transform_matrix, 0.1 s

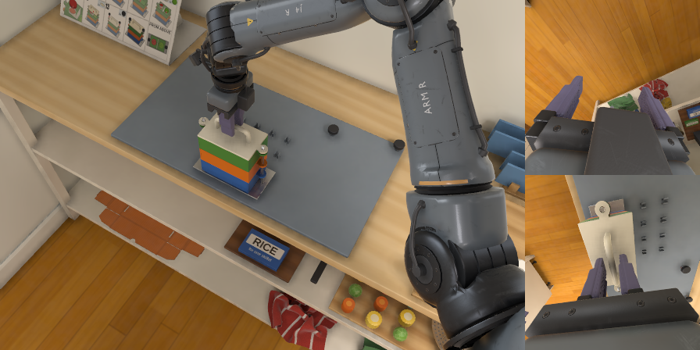R 195 -732 1033, -1 0 -100, -75 -66 1, 24. L 385 -75 833, 0 0 -100, 0 -100 0, 94. Base. Camera 360 -93 1794, -20 -53 -82, -95 32 2
right matrix: 0.662 -0.749 -0.006 0.195 -0.749 -0.662 -0.003 -0.732 -0.002 0.007 -1.000 1.033; gripper: 0.024
left matrix: 1.000 0.000 0.000 0.385 0.000 -1.000 0.000 -0.075 0.000 0.000 -1.000 0.833; gripper: 0.094
base: 0.000 0.000 0.000

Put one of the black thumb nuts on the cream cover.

right matrix: 0.662 -0.749 -0.006 0.193 -0.749 -0.662 -0.004 -0.732 -0.001 0.007 -1.000 1.057
